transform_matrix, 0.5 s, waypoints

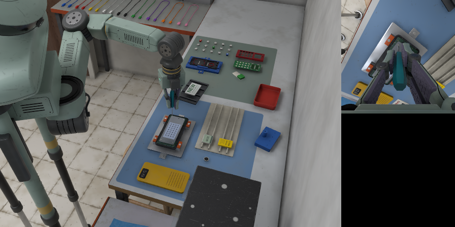R 573 127 108, 0 0 -100, 99 11 0, 12. Base. Camera 402 -781 926, 13 72 -69, 98 -19 -1
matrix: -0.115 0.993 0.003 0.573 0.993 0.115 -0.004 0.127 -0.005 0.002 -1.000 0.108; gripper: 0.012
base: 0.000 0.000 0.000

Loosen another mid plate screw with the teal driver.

matrix: 0.809 0.587 0.004 0.574 0.587 -0.809 -0.001 0.127 0.003 0.003 -1.000 0.107; gripper: 0.000
